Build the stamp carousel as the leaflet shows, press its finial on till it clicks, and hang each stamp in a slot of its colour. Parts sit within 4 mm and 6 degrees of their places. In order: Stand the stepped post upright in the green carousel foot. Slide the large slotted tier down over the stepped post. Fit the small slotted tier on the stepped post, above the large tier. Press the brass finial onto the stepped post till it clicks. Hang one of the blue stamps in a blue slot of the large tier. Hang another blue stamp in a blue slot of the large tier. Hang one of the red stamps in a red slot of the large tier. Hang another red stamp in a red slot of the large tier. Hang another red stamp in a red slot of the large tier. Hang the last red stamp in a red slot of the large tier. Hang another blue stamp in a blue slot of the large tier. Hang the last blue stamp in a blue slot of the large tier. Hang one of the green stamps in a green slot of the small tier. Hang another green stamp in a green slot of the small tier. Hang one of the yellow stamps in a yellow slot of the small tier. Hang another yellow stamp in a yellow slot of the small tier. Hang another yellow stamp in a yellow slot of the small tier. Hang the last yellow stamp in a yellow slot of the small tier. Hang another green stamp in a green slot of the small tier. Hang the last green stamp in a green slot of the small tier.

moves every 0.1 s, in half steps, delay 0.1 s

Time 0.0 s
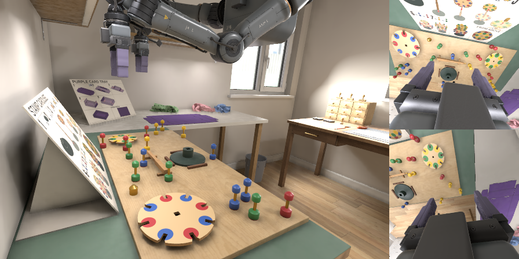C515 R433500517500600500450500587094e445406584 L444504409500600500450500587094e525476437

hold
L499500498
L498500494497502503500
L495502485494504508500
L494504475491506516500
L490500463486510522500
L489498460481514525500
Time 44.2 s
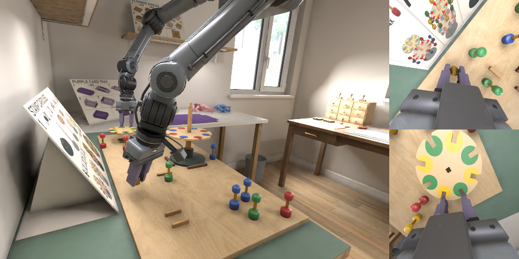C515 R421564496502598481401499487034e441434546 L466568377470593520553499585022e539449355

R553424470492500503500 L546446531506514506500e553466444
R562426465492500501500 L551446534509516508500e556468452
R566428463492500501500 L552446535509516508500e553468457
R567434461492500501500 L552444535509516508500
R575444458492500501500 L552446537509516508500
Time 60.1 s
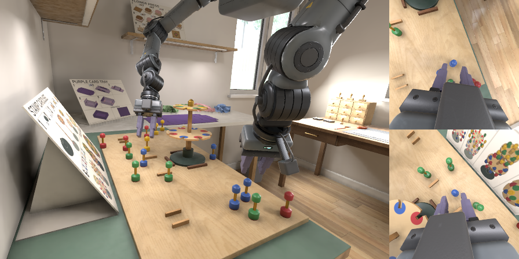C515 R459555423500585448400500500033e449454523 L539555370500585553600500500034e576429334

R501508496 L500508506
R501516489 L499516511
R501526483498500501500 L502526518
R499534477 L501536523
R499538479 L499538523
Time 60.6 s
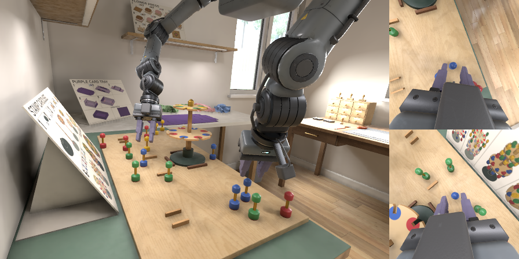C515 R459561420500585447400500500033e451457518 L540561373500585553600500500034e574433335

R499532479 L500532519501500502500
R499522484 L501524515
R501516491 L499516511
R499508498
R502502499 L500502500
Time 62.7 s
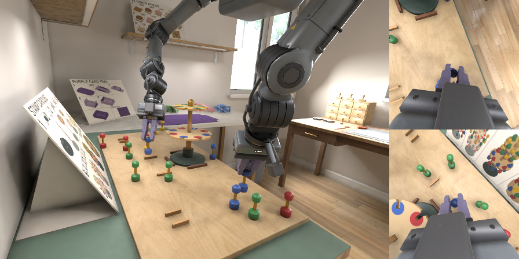C515 R463557429498585447400499504019e450455528 L535559380500585553600501498019e571433335

R528486602500508500500 L449484544501508497500
R526486603500508500500e504474589 L444488548500508500500
R524486604500508500500e508470586 L442486549500510500500
R526486603497508499500e515470583 L444486548500510500500
R527486601498508501500 L442488547500508500500
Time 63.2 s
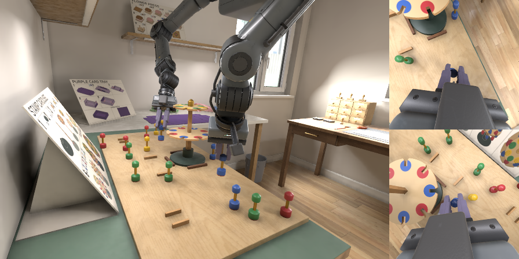C515 R470553458494585447401500512019e452447553 L521555393505585553599500489019e559435338

R528486598500508500500 L442488547500508500500
R532488589500508500500 L442488547500510500500
R544490555500508500500 L444488546500510500500
R558492516500508500500 L444486546500508500500
R574494475500508500500e515538482 L443486544498508501500e440500528
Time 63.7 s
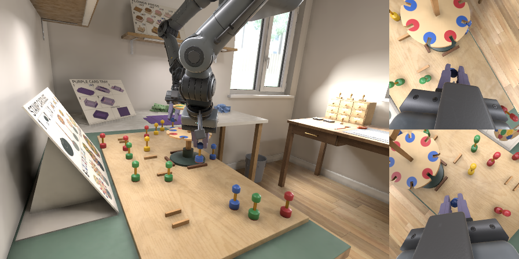C515 R481549476489585448402500519019e459444567 L505551406510585552598500481019e544438345

R583496451500508500500e518558460 L444488546498508501500
R583496441500508500500e526566451 L450490540500508500500
R579498446500506500500e530564452 L458490533500506500500
R558498460500504500500e525548462 L472492524500504500500
R536498475500504500500e519532475 L484496514
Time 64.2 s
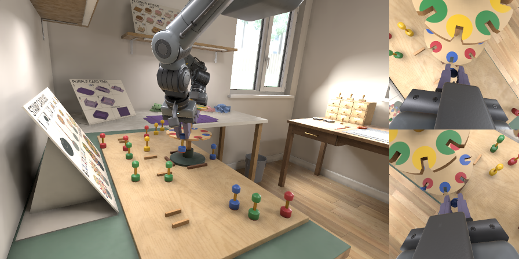C515 R502548463486585449403500525019e465459555 L492548416513585551597500475019e531438353

R517500488e511516488 L492498507501502502500
R505500496e503504495 L499500503
L500500500500500500500
hold
hold
hold
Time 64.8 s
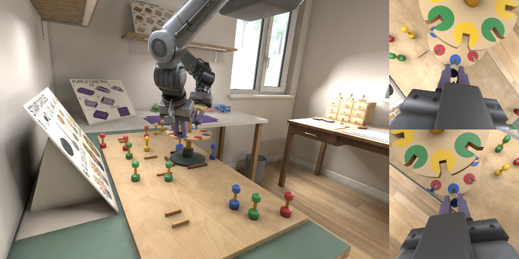C515 R504548462486585449404500526019e466461554 L491548417513585551597500474019e530438353

R497500492500500500508 L502502506499500498508
R495502485 L504504513
R492504477 L507506521
R494504475502500499500 L508506525499500498500
R494504477 L508504525
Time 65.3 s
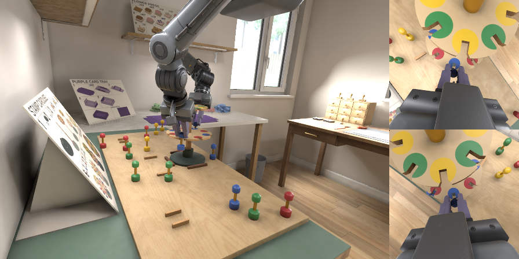C515 R503549457486585449404500526019e466462551 L493549421515585550597499474020e529439355

R493504479 L505504522
R497504484 L503504514
R499502490 L503502508
hold
L501500502
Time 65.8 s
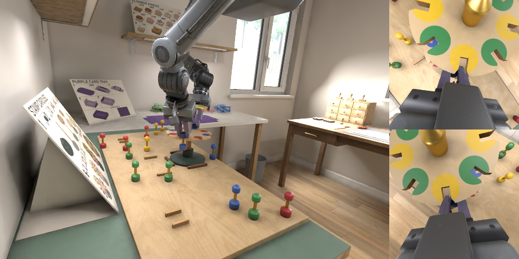C515 R502550454486585450404500526020e466463548 L494550424515585550597499474020e529441356

hold
hold
R500500500500500500511 L500500500500500500511
hold
hold
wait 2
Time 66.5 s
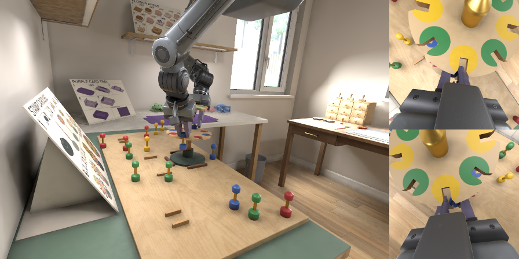C515 R502550454486585450404500526031e466463548 L494550424515585550597499474031e529441356

hold
R501500502 L499500498
R501494504 L498492494
R501484510 L499482490
R501472516 L497470480
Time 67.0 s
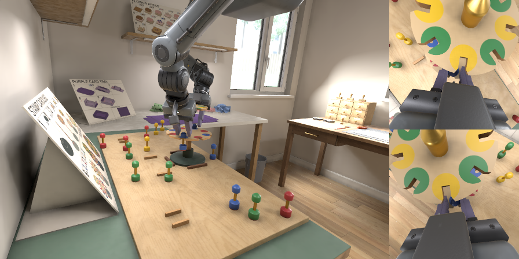C515 R502548455486585450404500526031e466463550 L494548423515585550597499474031e529439355

R497466522500498500500 L503464470500496500500
R475472519500494500500 L520472460500486500500
R450484515500492500500e466456524 L542488450500476500500
R425498508500488500500e460450518 L559502444500470500500
R408510503500486500500e461450515 L568510444501464502500
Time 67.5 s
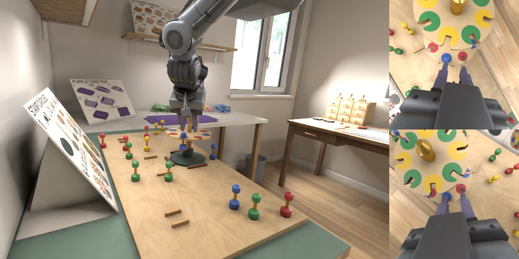C515 R492543459489585449402499520031e459453556 L502543411506585552600499490031e545435343

R402514503500484500500e465454509 L571514442501462502500
R402514503499484498500e470458504 L573514440502462499500
R400514504500484500500e472464499 L571514441502464499500
R400514504500484500500 L571514441500464500500
R401514501500486500500 L575514441500462500500
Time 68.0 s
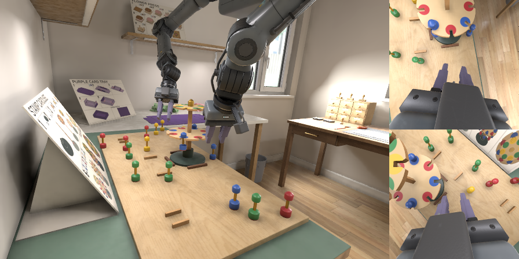C515 R464547460497585447400499505031e451442557 L521547395487585551597499526031e575432335

R401514501500486500500 L573514440501462502500
R402514503500484500500 L573514440501462502500e580472499
R400514504500484500500 L572514438500462500500
R399514502500484500500 L572512438500464500500
R402514503500484500500e477492457 L574514437500464500500
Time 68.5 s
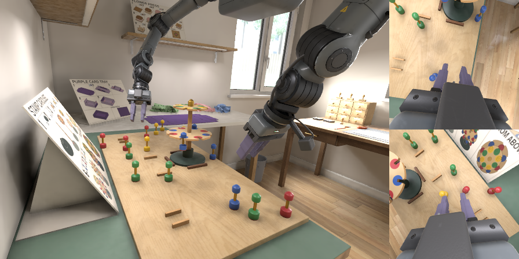C515 R437551461505585447400500491031e446439551 L542550378470585543581499558031e597425335

R402512503500486500500 L574514437500462500500
R402512503500486500500 L572514438500462500500
R408514501500486500500 L571514441501464502500
R414512501500488500500 L566512444499468503500
R435508503500490500500 L549508458498476501500
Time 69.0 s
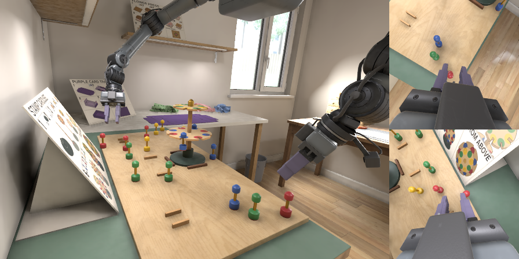C515 R411554461512584448403500477031e441440535 L561554362456585530557500582031e608420338

R461506503501494502500 L531506473500484500500
R482504502 L513504489500492500500
hold
hold
hold
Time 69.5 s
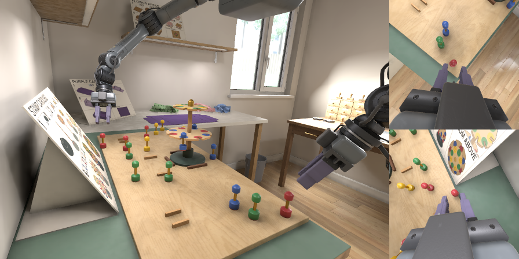C515 R406555462513584448403500474031e441441530 L565555358454585527550500586031e610420338

R501508496502500499503 L494506502500500500503
R503518491 L489516506
R506528481 L484528509
R508536478 L483536512
R505536477 L481536513
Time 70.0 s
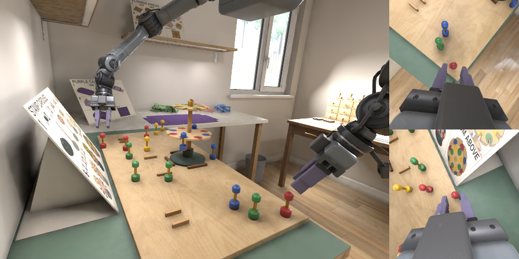C515 R407561458514585449403500474034e443445523 L562561360454585527550500586034e606426339

R506532479 L482532508
R503524484 L485524507
R503518491 L491516505
hold
hold
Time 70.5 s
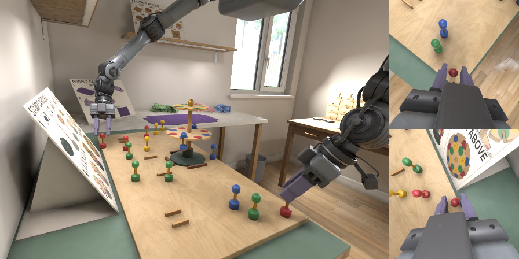C515 R408567455514585449403500474034e446450514 L559566361454585527550500586034e603432340

R497500499
hold
L500500500
R500500500500500500466 L500502500500500500466
hold
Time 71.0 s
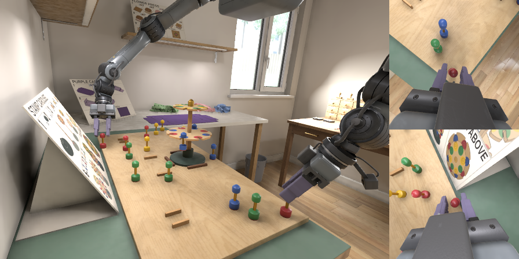C515 R408567454514585449403500474034e447451514 L559566361454585527550500586034e603432340

hold
hold
hold
hold
R500498500 L500498500
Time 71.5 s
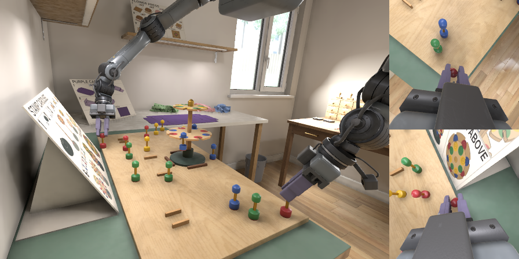C515 R408567454514585449403500474019e447451514 L559566362454585527550500586019e603432340

R500490500 L500490500
R502480499500498500500 L499478503500498500500
R509464497500494500500 L494466515500494500500e508472491
R523454492500488500500 L489460531500490500500e513472494
R537454485500478500500 L479466558501484502500e513486500
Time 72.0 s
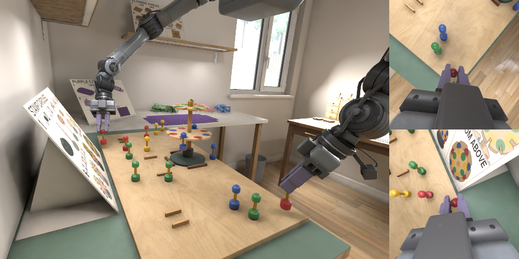C515 R410559453515585450405499470019e442445522 L558560365453585524546500589019e605426338

R554460478499470498500 L476474580502478499500
R563464475499466498500 L469480590500472500500
R565464474500464500500e480466490 L468482595500472500500
R565466474502464499500 L469482597501472502500
R565466472501464497500 L470482592501470502500
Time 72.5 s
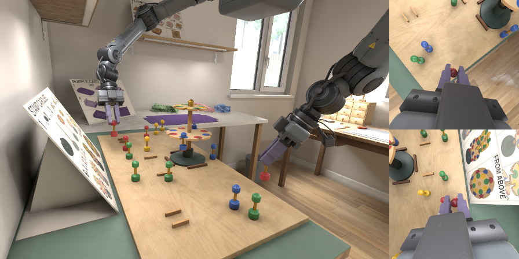C515 R427549447530585457419500442019e437436521 L550554389448585513524500597019e605433341

R565466474499464498500 L470482594500470500500
R565466474500464500500 L468482595500472500500e476576535
R565474474500464500500 L468484595500472500500e474584549
R567484473500464500500 L470484592498472501500e477592565
R569496473499464498500 L471482596498472501500e479596583
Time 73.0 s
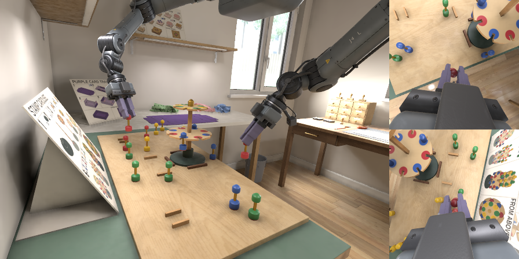C515 R445541439543585470443500418019e435430513 L541549415447585498496500600019e600454353

R569508473499464498500 L470482594498470501500e480598599
R568514471500464500500 L470484594500470500500e494592622
R569518473501464502500 L468484595500472500500e519580645
R569516473500464500500 L464488588498472501500e530564659
R567516473500464500500 L455496574498470501500e527544662
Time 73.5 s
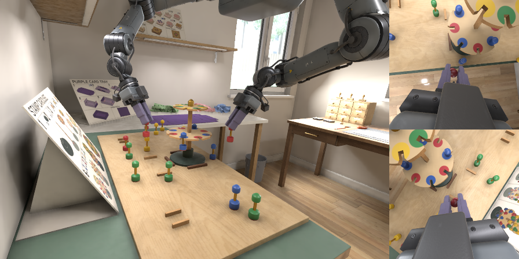C515 R464545432552585487475500403019e440432494 L533544441450585484469499595019e601477387

R563516475500466500500 L440508554498472501500e516526649
R559514476500470500500 L432518537498476501500e503514630
R542510482500478500500 L444518523500482500500e496506596
R525506487500486500500 L466512511500488500500e497500560
R513504494 L484506503e501498527
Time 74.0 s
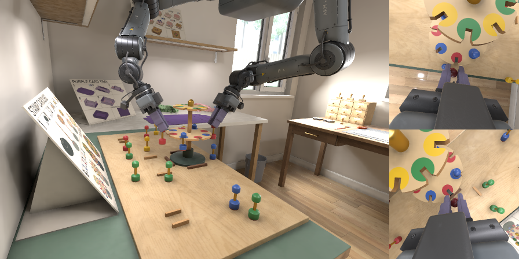C515 R477548426553585500499500400019e447434480 L518548451454585473450500587019e602480418

R506502498500498500500
R500500500
hold
hold
L498500501
R503500501500500500508 L496500499500500500508
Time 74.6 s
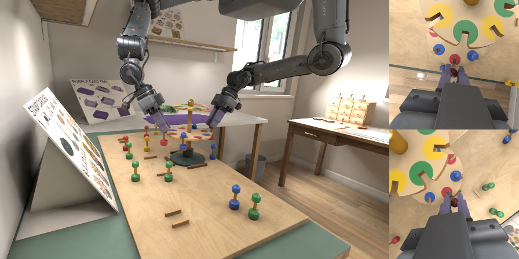C515 R478548426553585500500500400019e448434479 L518548451454585473450500587019e602480419

R506500504 L492500496e503498508
R511502507499500503500 L489502493499500498500e504498511
R516504511 L484504491e501500510
R519504513498502501500 L482506489e498500507
R518504511 L482504489
